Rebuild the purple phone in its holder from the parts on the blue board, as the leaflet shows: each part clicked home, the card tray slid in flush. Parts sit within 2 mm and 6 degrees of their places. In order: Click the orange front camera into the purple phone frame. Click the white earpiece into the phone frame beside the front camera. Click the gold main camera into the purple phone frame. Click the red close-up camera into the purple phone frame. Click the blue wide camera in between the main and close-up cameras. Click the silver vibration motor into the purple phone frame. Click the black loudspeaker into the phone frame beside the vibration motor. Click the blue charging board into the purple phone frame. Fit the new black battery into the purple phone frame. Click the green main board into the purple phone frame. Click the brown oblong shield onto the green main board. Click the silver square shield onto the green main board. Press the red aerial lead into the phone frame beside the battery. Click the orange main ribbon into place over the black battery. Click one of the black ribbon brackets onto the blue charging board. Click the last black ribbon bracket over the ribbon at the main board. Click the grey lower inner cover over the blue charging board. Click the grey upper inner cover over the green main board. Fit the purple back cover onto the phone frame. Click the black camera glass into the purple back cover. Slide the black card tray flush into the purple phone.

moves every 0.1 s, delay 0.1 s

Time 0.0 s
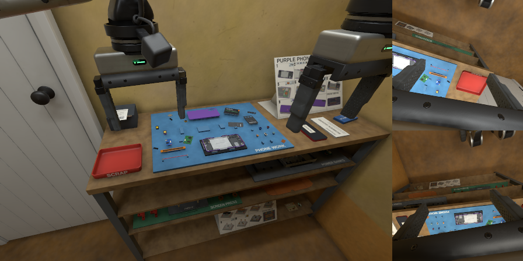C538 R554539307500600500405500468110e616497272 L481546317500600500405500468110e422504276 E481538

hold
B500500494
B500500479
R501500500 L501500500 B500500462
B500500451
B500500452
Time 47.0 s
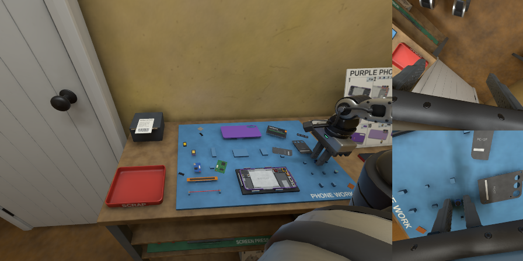C540 R608614346500600500494500600021e618526283 L434545261500600500418500443110e386508211 E465539

hold
R500500500500500500488
hold
hold
hold
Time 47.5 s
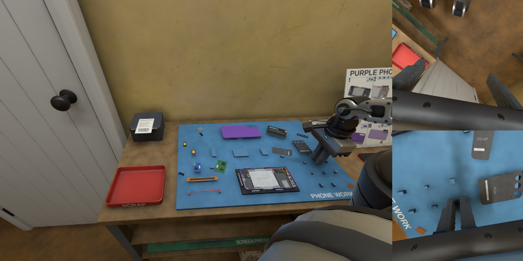C540 R608614346500600500494500600010e618526283 L434545261500600500418500443110e386508211 E465539

R500500500500500500497
R500500500500500500506
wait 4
R500497500
R499493500
R496489499
R491487497
R481488494
R470489491
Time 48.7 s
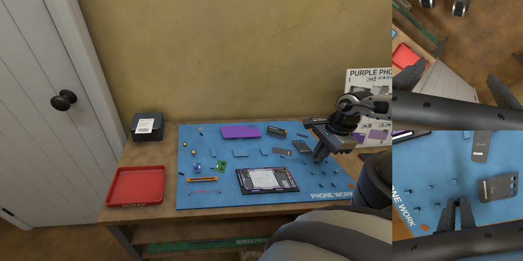C540 R605609345500600500494500600010e618524280 L434545261500600500418500443110e386508211 E465539

R461492489e501500497
R456495487
R454499487
R456502487
R462505489
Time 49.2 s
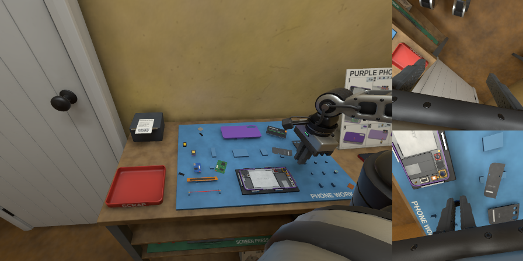C540 R582606339500600500494500600010e618524283 L434545261500600500418500443110e386508211 E465539

R471507492
R482507495
R490506497
R496504499
hold
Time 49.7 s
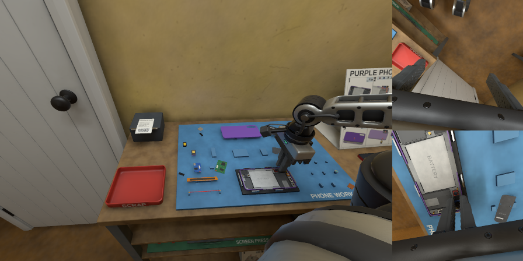C540 R570609335500600500494500600010e616525288 L434545261500600500418500443110e386508211 E465539

hold
hold
R501503500
R500505500
R500505500
R500503500
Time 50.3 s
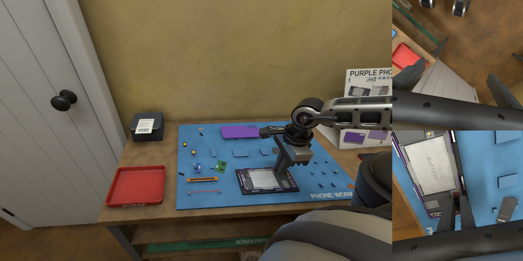C540 R570611335500600500494500600010e616526289 L434545261500600500418500443110e386508211 E465539

hold
R500501500500500500510
R500500500500500500506
hold
hold
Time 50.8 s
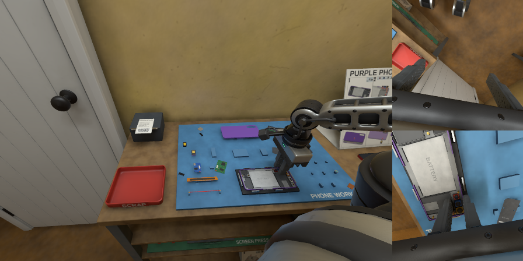C540 R570611335500600500494500600016e616526289 L434545261500600500418500443110e386508211 E465539

hold
R500497500
R500495500e501503497
R502496501
R503499502
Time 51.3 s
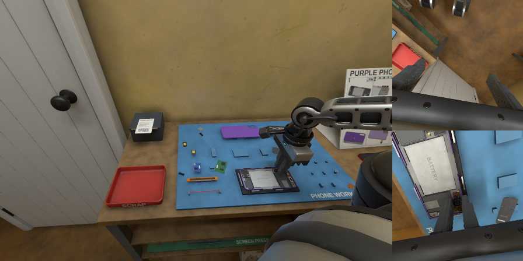C540 R571610336500600500494500600016e616526288 L434545261500600500418500443110e386508211 E465540

R502500502
hold
hold
R500500500500500500484
hold
hold
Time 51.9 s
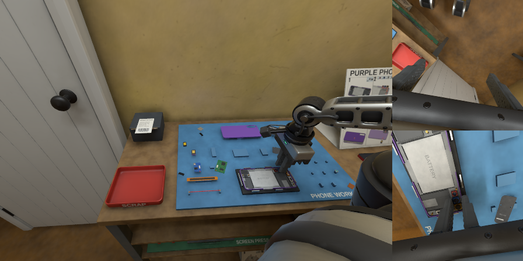C540 R571610336500600500494500600000e616526288 L434545261500600500418500443110e386508211 E465539

hold
hold
R500502500
R500505500
R500507500
R500506499
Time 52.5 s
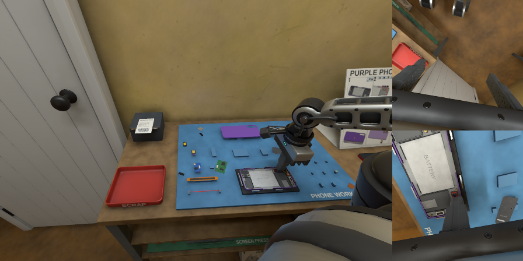C540 R571611336500600500494500600000e616526289 L434545261500600500418500443110e386508211 E465539

hold
R501506499
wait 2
R501500499
R502495499
R506490500
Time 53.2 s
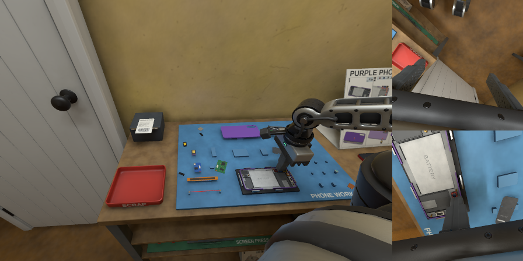C540 R571611336500600500494500600000e616526287 L434545261500600500418500443110e386508211 E465539

R513488500
R524491500
R533493500500500500520
R539495500e505497477
R543497500
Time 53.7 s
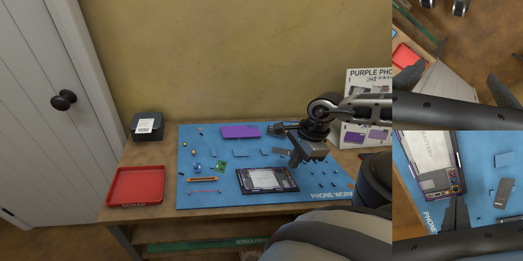C540 R584606336500600500494500600020e619523278 L434545261500600500418500443110e386508211 E465539

R544499500
R545501499
R544503499
R542505500e502504491
R536506500
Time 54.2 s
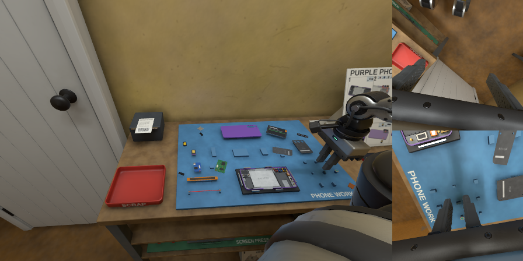C540 R610607336500600500494500600020e620522270 L434545261500600500418500443110e386508211 E465540

R528507500
R517508500
R508507500
R503504500
hold
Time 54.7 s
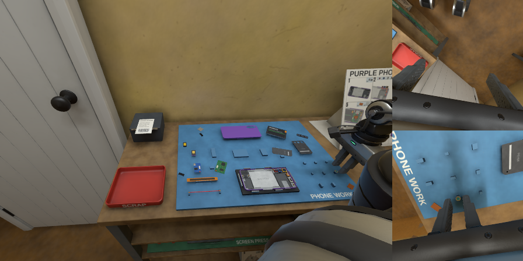C540 R619610335500600500494500600020e620524271 L434545261500600500418500443110e386508211 E465539

hold
hold
R500504500
R500508501
R500508501
R500506500
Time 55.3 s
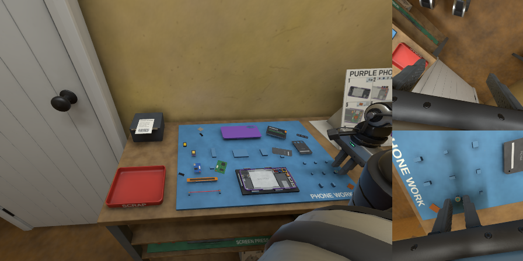C540 R619613336500600500494500600020e620524272 L434545261500600500418500443110e386508211 E465539

R500504500
R500503500
hold
hold
R500500500500500500488
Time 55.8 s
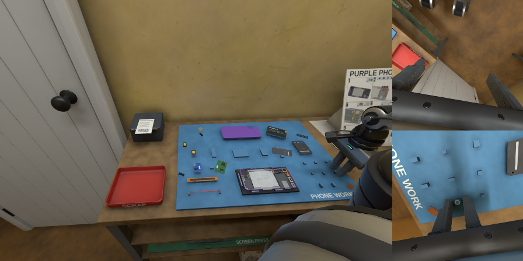C540 R619614336500600500494500600020e620525272 L434545261500600500418500443110e386508211 E465539

hold
hold
hold
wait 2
R500496500
R499492500
